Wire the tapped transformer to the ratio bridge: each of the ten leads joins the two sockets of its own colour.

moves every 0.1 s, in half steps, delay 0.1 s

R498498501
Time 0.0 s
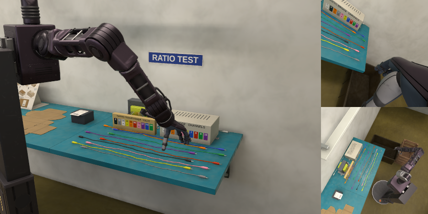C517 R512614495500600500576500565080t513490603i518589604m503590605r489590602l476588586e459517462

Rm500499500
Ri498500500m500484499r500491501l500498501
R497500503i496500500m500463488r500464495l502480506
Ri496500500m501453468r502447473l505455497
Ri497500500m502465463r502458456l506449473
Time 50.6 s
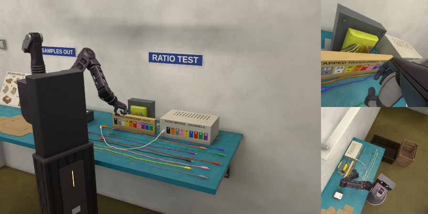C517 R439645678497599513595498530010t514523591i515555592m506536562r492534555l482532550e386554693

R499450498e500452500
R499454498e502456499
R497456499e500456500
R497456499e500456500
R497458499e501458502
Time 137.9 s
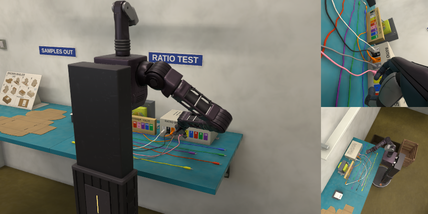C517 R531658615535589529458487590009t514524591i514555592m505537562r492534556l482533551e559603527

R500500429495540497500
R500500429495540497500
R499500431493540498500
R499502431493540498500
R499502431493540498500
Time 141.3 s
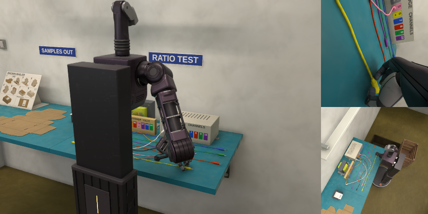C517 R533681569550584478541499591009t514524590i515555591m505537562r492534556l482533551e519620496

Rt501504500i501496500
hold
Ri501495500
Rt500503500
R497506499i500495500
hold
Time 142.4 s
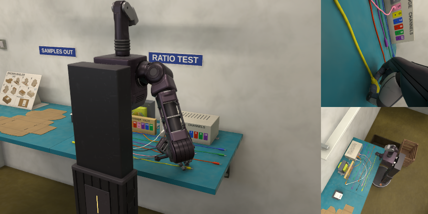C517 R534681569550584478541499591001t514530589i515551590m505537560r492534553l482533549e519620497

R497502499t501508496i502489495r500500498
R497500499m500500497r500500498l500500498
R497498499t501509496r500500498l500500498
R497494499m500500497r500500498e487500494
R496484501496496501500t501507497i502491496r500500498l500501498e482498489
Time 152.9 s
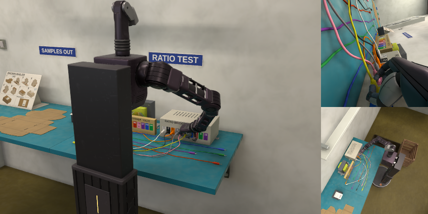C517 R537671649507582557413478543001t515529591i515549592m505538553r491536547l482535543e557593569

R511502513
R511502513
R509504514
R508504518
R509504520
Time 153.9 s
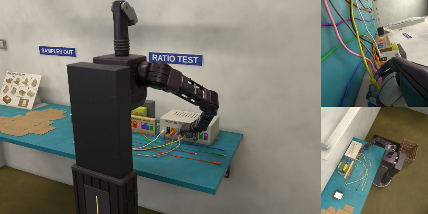C517 R538671650507581558412477542001t516530590i516549592m505538553r491536547l482535543e556594571

R509502514
R507502515
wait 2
R507502515t502520487i504480486
Rt500507496i501492496
Rt500499500i500501500
Rt500497500i500503500
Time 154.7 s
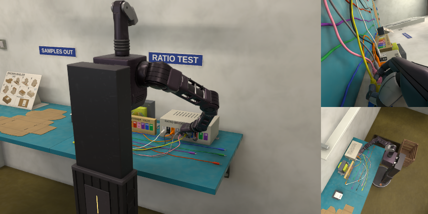C517 R538671650507581558412477542001t516529590i516549592m505538553r491536547l482535543e556593570

Rt500495500i500505500
Rt499494500i499506500m500499504r500499503l500499503
Rt499496500i499506500m500498506l500497505
Rt499499500i498505500m500499506r500499506l500498507
R503502510i499502500m500500505r501499503l498499506
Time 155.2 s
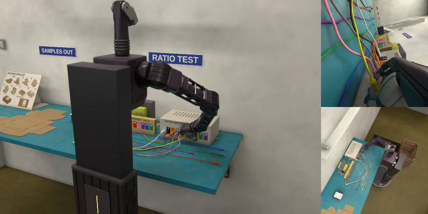C517 R538671650508580559412478543010t515523590i515556592m505536557r492535550l483533545e557594570

R499488503i500499500m500501504l498500506
R494470496494502502500r501500502l498500506
R500454487492510502500i500498500r500500502l498501506
R514446479490520503500
R527456474488530502500r499500502l499501503
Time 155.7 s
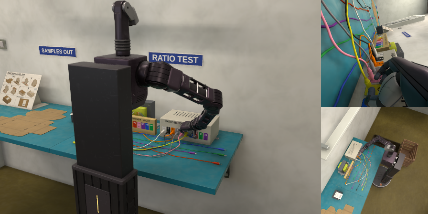C517 R539666649510582557415478547010t515524590i514555592m505537562r493534554l481532553e563588565

R536468476488536502500l500501500
R541480478488538502500l501500498
R543484478490540501500l501500497
R543488478490540501500l501500497
R541490476492540501500l501500498
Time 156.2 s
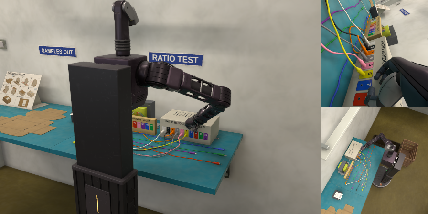C517 R549659643524587543433483572009t515524590i514555592m505537562r492534556l481533552e567586554

R541490476492540501500
R543492476493542498500
R543496476493542498500
R541498476495542497500
R541498476495540497500
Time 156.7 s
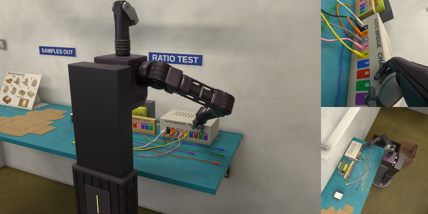C517 R560658636537589527462488592009t515524590i514555592m505537562r492534556l482533551e567591545

R542500474495542497500
R539502472495540497500
R537506471494540496500
R538512473494540496500
R540518474494542496500
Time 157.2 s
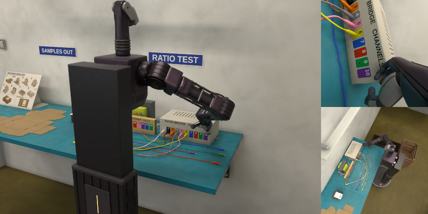C517 R571659629545589509495493600009t515524590i514555592m505537562r492534556l482533551e565595542

R541524478494540494500
R542530480491540492500
R544540486491540490500
R544546488491540490500
R537544490493534492500
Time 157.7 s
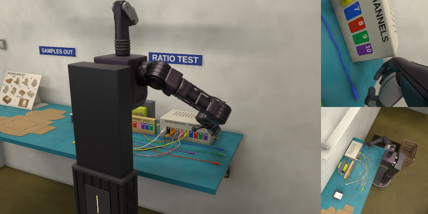C517 R582666624549586487528498596009t515524590i514555592m505537562r492534556l482533551e560601547

R527534493494526494500
R515518495496514495500
hold
hold
hold
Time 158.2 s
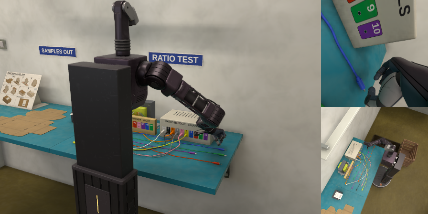C517 R587672622549584477542500591009t515524590i514555592m505537562r492534556l482533551e557604550

R498514501
R499530503
R499538503
R496538501
R497534499
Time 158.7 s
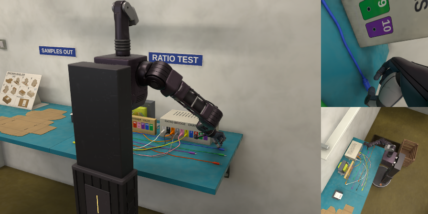C517 R587678622550584477542500591009t515524590i514555592m505537562r492534556l482533551e554607553

R497526499
R500514500
hold
hold
Rt500500501
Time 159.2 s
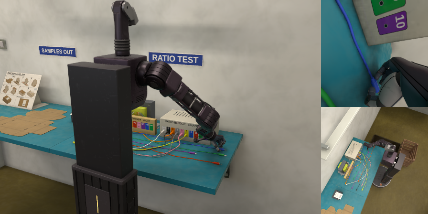C517 R587681622550584477542499591009t514524590i515554591m505537562r492534556l482533551e553608554

hold
Rt500505501i500496501
hold
Ri501495500
Ri501494500
hold
R495506497t501497500i501494500
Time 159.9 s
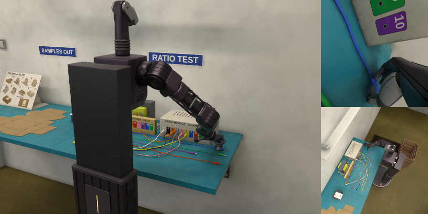C517 R587681623550584478542499591004t514528591i515552592m505537562r492534556l482533551e553608554

Ri501494499
Ri501494499
Ri501493499
hold
hold
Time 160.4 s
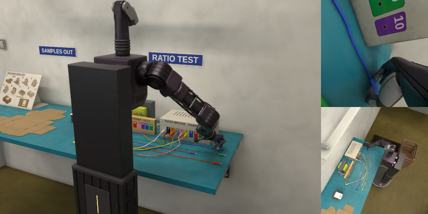C517 R587681623550584478542499591005t515525591i515550593m505537562r492534556l482533551e553608554

Ri501493499
hold
hold
Rt500506498i501494497r500500499l500500499
Rt500511496i502490494m500500497r500500497l500500498
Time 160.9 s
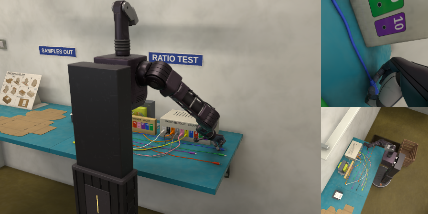C517 R587681623550584478542499591005t515525591i515548593m505537562r492534556l482533551e553608554

Rt501513494i503487492l501500498
Rr500500498l501500498
R496506495m500500497r500500498l501500498
R496504495r500500498
R496502495m500500497r500500498l500500498
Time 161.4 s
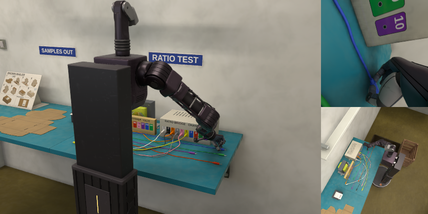C517 R587681623550584478542499591002t515528590i515548592m505537558r492534552l483533547e553608554

R496500495
R494492496498498501500m500500498r500500498l500500498
R492480496496494501500
R487470498492486502500t501509495i502489493m500500498r500500498l500501498
R479464500485478505500t501506497i502493496m500500498r500501498
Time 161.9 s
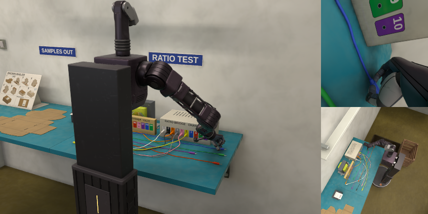C517 R586679622550584477540501592002t515528590i515547592m505537555r492534549l482533545e555606552

R472466503481470506500t501505498i501494497
R466470505481466506500m500501499l500501499
R458478507485462505500r499501499e522472495
R454486507486462502500
R452490507490462501500
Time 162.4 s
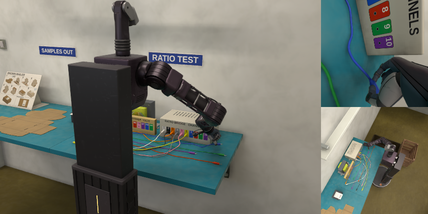C517 R579672623552583480514515598002t515528590i517547593m505538553r492535547l482535543e560600550

R448492508494462500500
R448492508498462501500
R449494506503464501500
R449494506507464502500
R448496502511462503500
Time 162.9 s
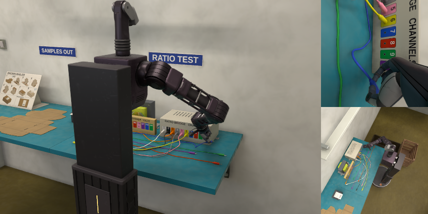C517 R568671625556582492486519597002t515527590i517547593m505538553r491535547l482535543e562598549

R450494501514462504500
R452494501519464506500
R454494500520466510500
R456496500523468512500
R461496502523468513500
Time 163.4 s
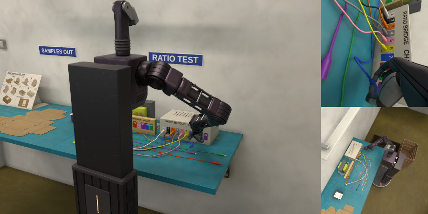C517 R556669627550584522454503589002t515527590i517547593m505538553r491535547l482535543e563598541

R463498503523470513500
R466498505524470515500
R469498508523472518500
R475500512523472520500
R478502516522472522500
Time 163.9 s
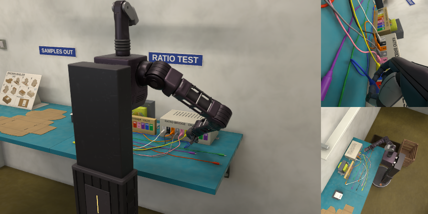C517 R547669629530582549435480573002t515527590i517547593m505538553r491535547l482535543e561601537

R481502519522472522500
R483502520520472523500
R485502524521472525500
R488504527516472524500
R489506531513472521500
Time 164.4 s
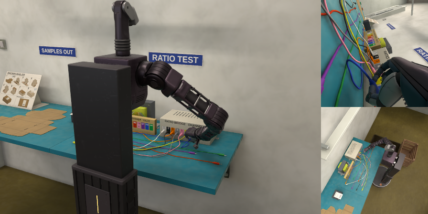C517 R542669634501575566427455552002t515527590i517547593m505538553r491535547l482535543e557605545

R492506534509472516500
R494504527505478509500
R497500516501488504500t502505498r500501500
R497498505
hold
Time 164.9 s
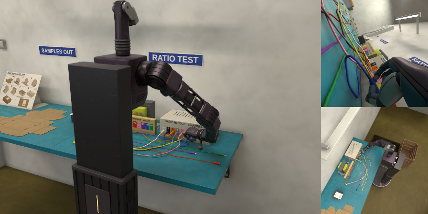C517 R540670640482571568424446536002t516527590i517547592m505538553r491536547l482535543e552607557

hold
hold
hold
hold
R499500503496498489500
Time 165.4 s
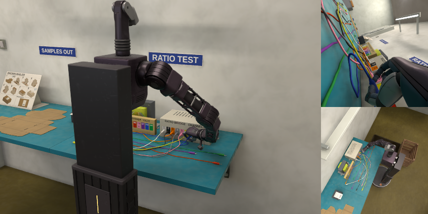C517 R540670640482571568424446536002t516527591i517547592m505538553r491536547l482535543e553607557

R501502508491498478500
R502502512486498469500
R502502512485500467500
R499502511485500467500
R501502510486500471500t501506497
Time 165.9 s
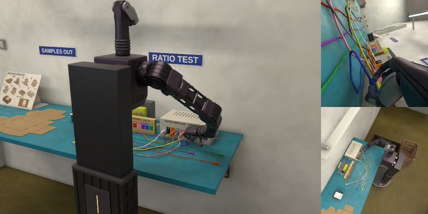C517 R541671642497579562415466539002t516527591i517547592m505538553r491536547l482535543e557601558

R501500510491498480500
R501500510
R501500508
R502500506
hold
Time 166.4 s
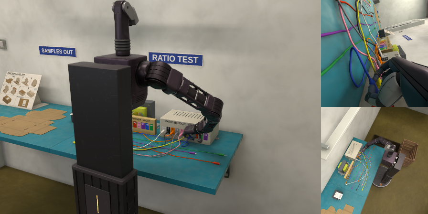C517 R543672644505582558411478540002t516527590i517547592m505538553r491536547l482535543e558598561

R499498503
hold
hold
R498500501
Rt501509496i501492495
R498498501t501513494i501488493
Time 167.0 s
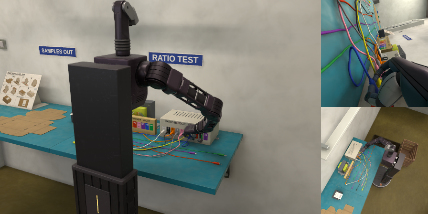C517 R543672645505581558411477540002t517527590i517547592m505538553r491536547l482535543e558598561

R499496503t501513493
Rt501514493i501488492
R499496503
R501498504t501516491i502485490
Rt501519489i504483489
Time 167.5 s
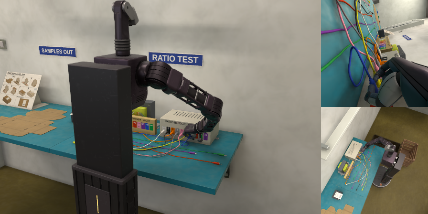C517 R542671645505582558411477540002t517527591i515547592m505538553r491536547l482535543e558598561

R504500507t502521487i505481487
R505500509t502523485i505479484
R506500513t502525482i506477481
R506500513t502526480i506477479
R507502515
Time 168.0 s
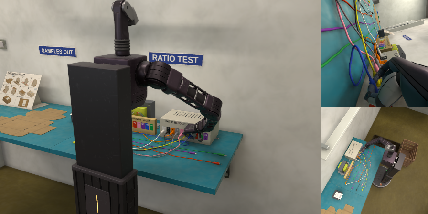C517 R543671646505582558411477539002t517528591i515547592m505538553r491536547l482535543e557598563

R509502516i506477480
R512502517
R514504518
R512506519
R509506522t500524483
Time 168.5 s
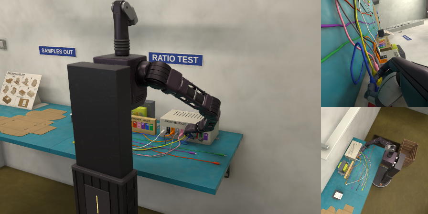C517 R544671647504581558411477539001t519529590i515547593m505538553r491536547l482535543e556598564

R508504525i506476478
R508504525
R510504524
hold
R511504522
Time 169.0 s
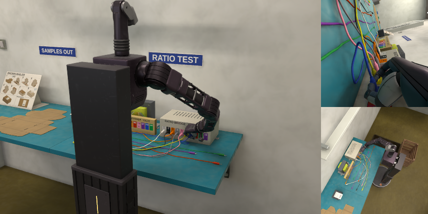C517 R544671647505581559411477538001t519529590i516547592m505538553r491536547l482535542e555599565

R511504520
R509504516
R507504517
R507504517496504501500
hold
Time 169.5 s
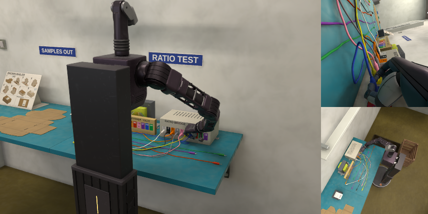C517 R544671647505581559411477539001t519529590i516547592m505538553r491536547l482535542e556599565

hold
R509502516
R513500515
R514502517
R513502521
R512502523
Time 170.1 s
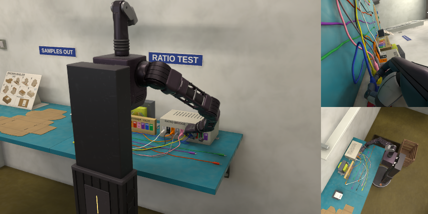C517 R544671647505581559411477539001t519529590i516547592m505538553r491536547l482535543e556599565

R510502524
R512502523
R512500523
R514500523
R515502520
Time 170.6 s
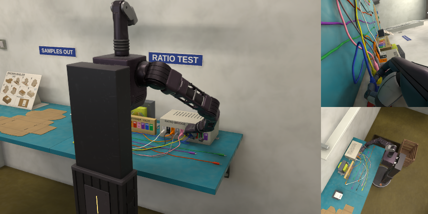C517 R544671647505581559411477539001t519529590i516547592m505538553r491536547l482535542e555599565

R512502519
R509502516
hold
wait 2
Rt499514493i502486491
Rt501500500i500499500
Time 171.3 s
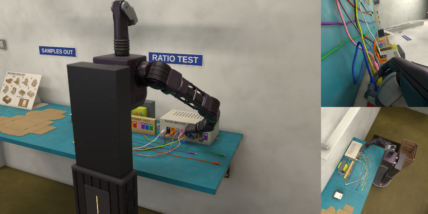C517 R544671647505581559411477539001t519529590i516547592m505538553r491536547l482535542e556599565

Rt500498500i500502500
R509502516t500496500i499504500
Rt498495500i499508499m500499502r500500501l500499501
Rt496495500i499508499m500499506r500499504l500499503
Rt496498500i499506499m500498506r500499503l500498507
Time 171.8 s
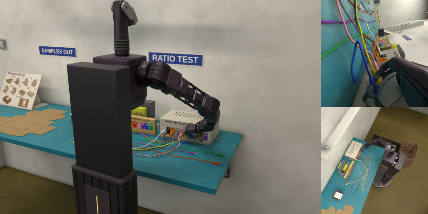C517 R544671648506580559411478539010t518523590i515555592m505537555r492536549l483534543e556599564

Rt497501501i499501500m500500506r500498505l499499508
Ri500498500m500500504l497499507
Rt499502500r501499504l497500506
R500502513r501500502l496501506
R495502504m500500501
